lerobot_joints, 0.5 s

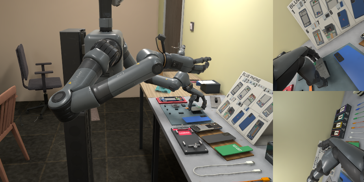R joints -36 50 43 143 -98 31 -72, 433 -252 432, 61 77 17, 76 -51 -42, 96, tips 17 -13 122, 29 106 123, 6 107 125, -18 107 121. L joints 23 36 -48 105 6 -78 71, 575 142 39, 2 0 -100, -97 -25 -2, 72, tips 17 -1 124, 27 -89 125, 6 -90 125, -13 -41 57. Torso joints 729. Base. Camera 160 -1278 610, 3 95 -31, 100 -3 1
{"right_j1.pos": -36.1, "right_j2.pos": 49.7, "right_j3.pos": 42.9, "right_j4.pos": 142.9, "right_j5.pos": -98.2, "right_j6.pos": 31.4, "right_j7.pos": -71.9, "right_grip.pos": 100, "right_thumb_x.pos": 16.8, "right_thumb_y.pos": -12.7, "right_thumb_z.pos": 121.9, "right_index_x.pos": 29.1, "right_index_y.pos": 106.0, "right_index_z.pos": 123.5, "right_middle_x.pos": 5.6, "right_middle_y.pos": 107.0, "right_middle_z.pos": 124.6, "right_ring_x.pos": -18.0, "right_ring_y.pos": 106.8, "right_ring_z.pos": 121.1, "left_j1.pos": 23.5, "left_j2.pos": 36.1, "left_j3.pos": -47.7, "left_j4.pos": 104.8, "left_j5.pos": 5.9, "left_j6.pos": -77.9, "left_j7.pos": 71.2, "left_grip.pos": 75, "left_thumb_x.pos": 16.6, "left_thumb_y.pos": -1.5, "left_thumb_z.pos": 123.9, "left_index_x.pos": 27.4, "left_index_y.pos": -89.2, "left_index_z.pos": 124.8, "left_middle_x.pos": 5.6, "left_middle_y.pos": -90.0, "left_middle_z.pos": 124.8, "left_ring_x.pos": -13.4, "left_ring_y.pos": -41.1, "left_ring_z.pos": 57.4, "t1.pos": 729.5, "forward.pos": 0.0, "left.pos": 0.0, "turn_left.pos": 0.0}

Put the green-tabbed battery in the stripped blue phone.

{"right_j1.pos": -36.1, "right_j2.pos": 49.7, "right_j3.pos": 43.0, "right_j4.pos": 142.9, "right_j5.pos": -98.1, "right_j6.pos": 31.4, "right_j7.pos": -71.9, "right_grip.pos": 100, "right_thumb_x.pos": 16.8, "right_thumb_y.pos": -12.7, "right_thumb_z.pos": 121.9, "right_index_x.pos": 29.1, "right_index_y.pos": 105.9, "right_index_z.pos": 123.5, "right_middle_x.pos": 5.6, "right_middle_y.pos": 107.0, "right_middle_z.pos": 124.6, "right_ring_x.pos": -18.0, "right_ring_y.pos": 106.8, "right_ring_z.pos": 121.1, "left_j1.pos": 12.2, "left_j2.pos": 50.7, "left_j3.pos": -40.4, "left_j4.pos": 118.7, "left_j5.pos": 10.7, "left_j6.pos": -72.9, "left_j7.pos": 67.5, "left_grip.pos": 59, "left_thumb_x.pos": 17.6, "left_thumb_y.pos": -15.2, "left_thumb_z.pos": 124.5, "left_index_x.pos": 26.5, "left_index_y.pos": -82.1, "left_index_z.pos": 125.6, "left_middle_x.pos": 5.6, "left_middle_y.pos": -84.7, "left_middle_z.pos": 124.6, "left_ring_x.pos": -13.4, "left_ring_y.pos": -43.3, "left_ring_z.pos": 56.1, "t1.pos": 729.1, "forward.pos": 0.0, "left.pos": 0.0, "turn_left.pos": 0.0}
